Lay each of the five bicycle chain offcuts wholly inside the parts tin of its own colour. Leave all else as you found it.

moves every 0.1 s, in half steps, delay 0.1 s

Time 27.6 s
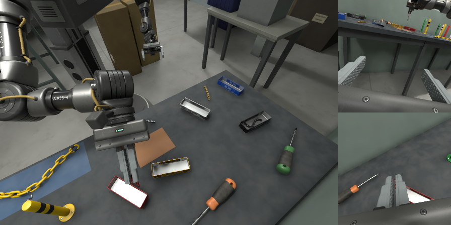C552 R474592268515558420402500482006e395574319 L470632462515507401401500485110e450585579

R483554486500504500500
R487558499
R485556507
R479552513
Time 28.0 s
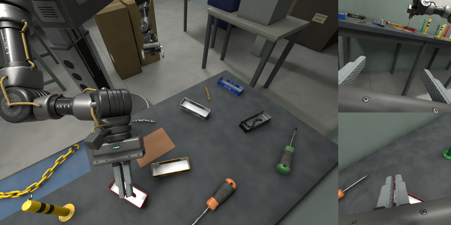C552 R470603266513558420401500485006e392581324 L470632462515507401401500485110e450585579

R473550519
R468544521
R465542522
R466538520
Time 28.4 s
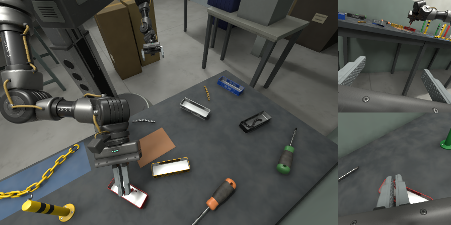C552 R464612269513558420401500484006e386584326 L470632462515507401401500485110e450585579

R470532519
R477522514
R485514507
R493506504
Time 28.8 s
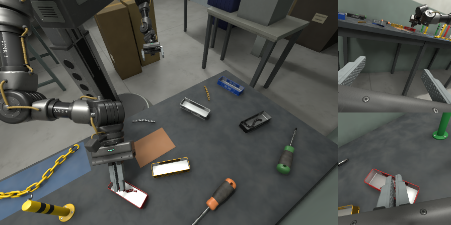C552 R459618273513558420401500484006e381585327 L470632462515507401401500485110e450585579

hold
hold
hold
R500500500500500500518
hold
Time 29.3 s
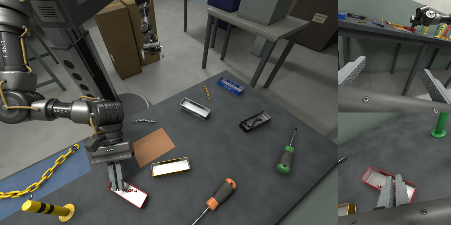C552 R458619273513558420401500485006e381585327 L470632462515507401401500485110e450585579

hold
hold
hold
hold
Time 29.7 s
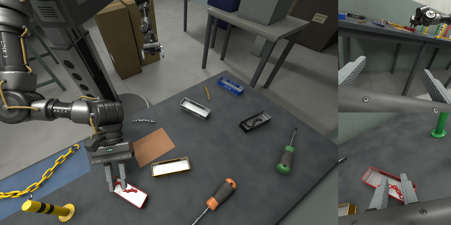C552 R458619273513558420401500485024e381585327 L470632462515507401401500485110e450585579

hold
R510488510500498500540
R521476521500496500500
R539466541503492500500
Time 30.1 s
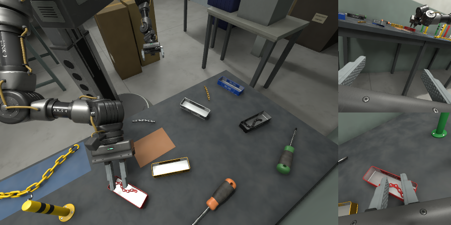C552 R460617275514558420401500483024e382582324 L470632462515507401401500485110e450585579

R553466558506486500500
R567472572507478499500e538488493
R576480580508470497500
R580488587510468499500
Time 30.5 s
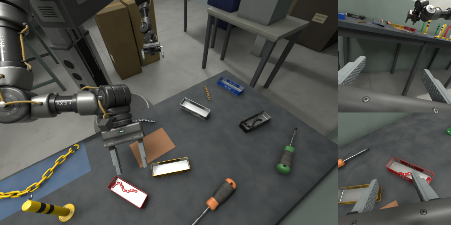C552 R473611288525561425405502469064e389579322 L470632462515507401401500485110e450585579

R581488588510468499500e523546542
R581488588510466499500e523556556
R577490587510466499500e525566572
R579490588510466499500e532568585
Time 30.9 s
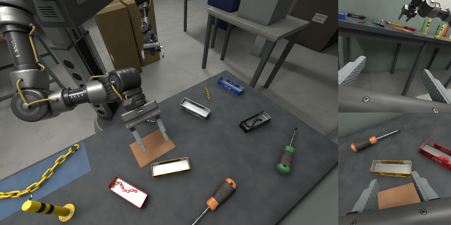C552 R487609304540566436413505451064e393586329 L470632462515507401401500485110e450585579

R579490588510468496500e539564594
R579490588510468496500e548558603
R579490588510466499500e555550607
R577494587510468499500
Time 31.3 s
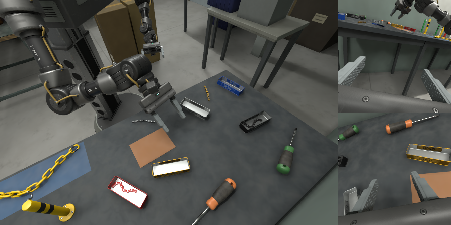C552 R505607324555569453428510431064e404600352 L470632462515507401401500485110e450585579

R574498584508472497500
R570510580507478499500
R563518573504484499500
R549524556504490499500
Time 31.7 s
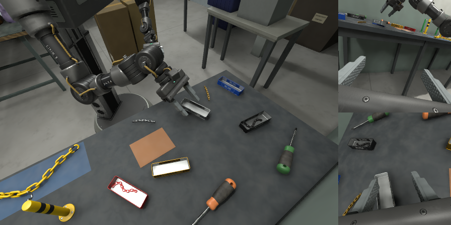C552 R519608341562571466440515421064e415603365 L470632462515507401401500485110e450585579

R534520539501494499500
R516512521
hold
R500500500
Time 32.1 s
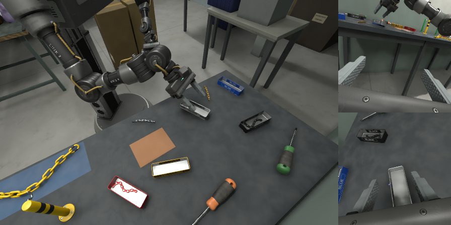C552 R524611346563571468442515420064e417602365 L470632462515507401401500485110e450585579

hold
hold
R513514493
R523530489
R524538487
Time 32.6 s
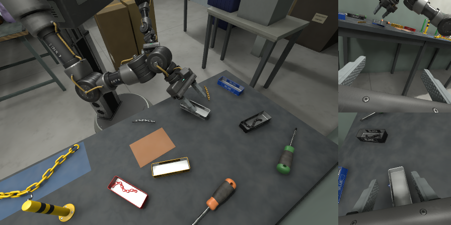C552 R526614345563571468442515420064e418602366 L470632462515507401401500485110e450585579

R517538491
R508536497
R503532500
R500520500
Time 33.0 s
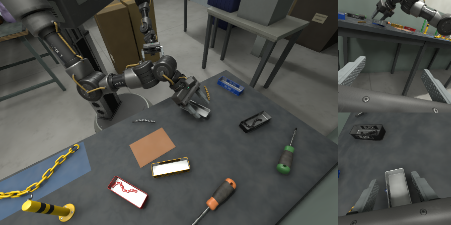C552 R528621344563571468442515420064e419602367 L470632462515507401401500485110e450585579

R499508499
hold
hold
hold
R500500500500500500495
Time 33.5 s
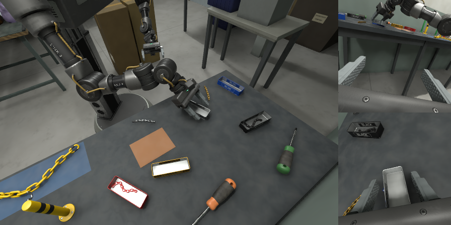C552 R528622344563571468442515420064e418602367 L470632462515507401401500485110e450585579

hold
R500500500500500500495
R500500500500500500495
R500500500500500500495
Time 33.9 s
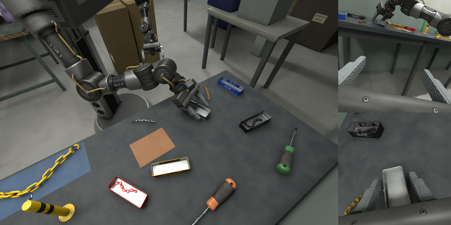C552 R528623344563571468442515420054e418602367 L470632462515507401401500485110e450585579

R500498500500500500495
R500498500500500500495
R500500500500500500495
R500500500500500500495
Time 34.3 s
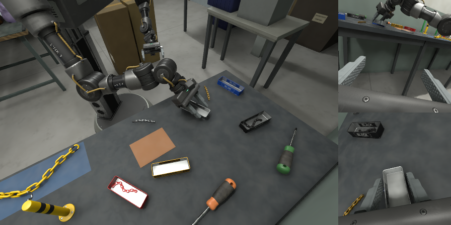C552 R528622344563571468442515420044e418602367 L470632462515507401401500485110e450585579

R500500500500500500495
R500500500500500500495
R500500500500500500495
hold
R500500500500500500495
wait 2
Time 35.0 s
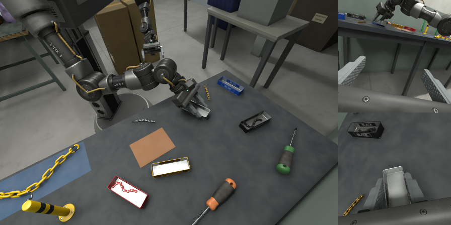C552 R528622344563571468442515420039e418602367 L470632462515507401401500485110e450585579

R499488499
R499478499499498499500
R499470490494494500500
R497472483487490502500
R496486476482486502500e487490459
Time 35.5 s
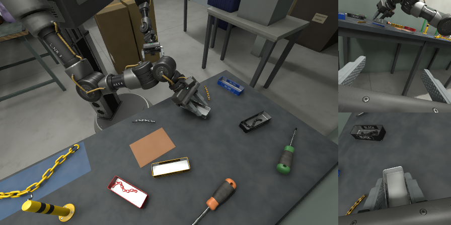C552 R528619343564570468444514418039e418602366 L470632462515507401401500485110e450585579

R494506475480484503500e478488448
R496522479483488503500e480490461
R497530486490492501500e484496479
R499528496494496500500e489500492
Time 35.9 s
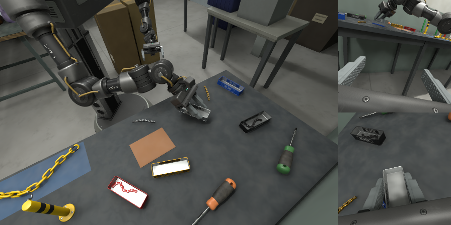C552 R527620338566567465452501412039e415599356 L470632462515507401401500485110e450585579

R499518499
R500510500
hold
R500500500
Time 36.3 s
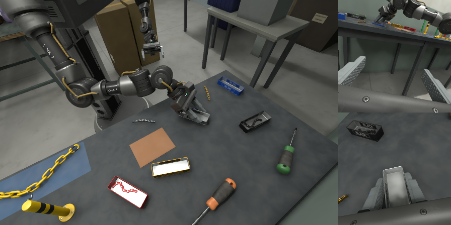C552 R527623337566566465453500412039e414599356 L470632462515507401401500485110e450585579

hold
hold
R500500500500500500517
hold
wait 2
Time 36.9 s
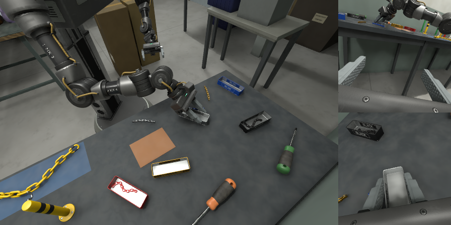C552 R527623337566566465453500412050e414599356 L470632462515507401401500485110e450585579

hold
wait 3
R500486500
R500470503
R499454516501496504500
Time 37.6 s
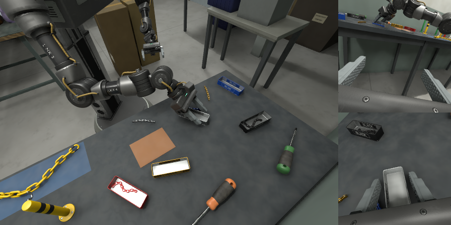C552 R527622338566566465453500412056e414599356 L470632462515507401401500485110e450585579

R497452531504492507500
R498464554506490511500
R498482568506488511500
R499496564504490510500
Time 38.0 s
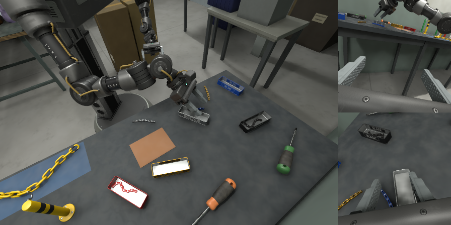C552 R527614345564571470458500409056e418600362 L470632462515507401401500485110e450585579

R499504550504494507500
R499506527
hold
R500500500
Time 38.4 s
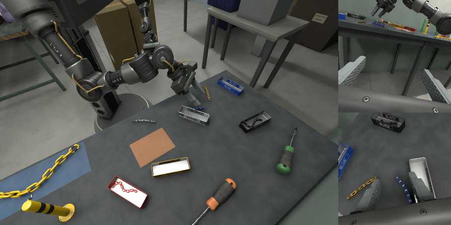C552 R526614354563574474461501408056e419601365 L470632462515507401401500485110e450585579

hold
hold
R515510493499510501476
R528520486499520501500
R525528483500520500500
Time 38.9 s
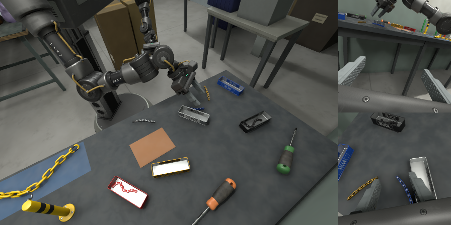C552 R528615353561574471458500409056e422598361 L470632462515507401401500485110e450585579

R513532490500512500500e508492491
R503530497e499502501
R499528501e494502500
R499530499
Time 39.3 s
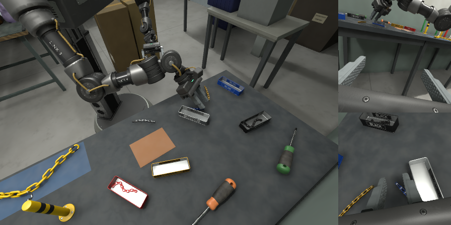C552 R531621351558574467451500413032e423597360 L470632462515507401401500485110e450585579

R500530497
R500518500
R499506501
hold
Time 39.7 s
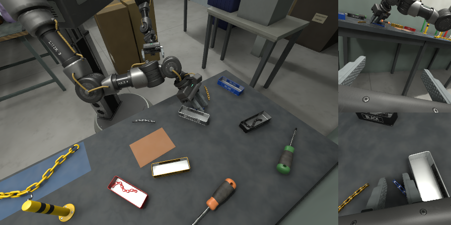C552 R531626351559574467451500413032e422597359 L470632462515507401401500485110e450585579

hold
R500500500500500500468
hold
hold
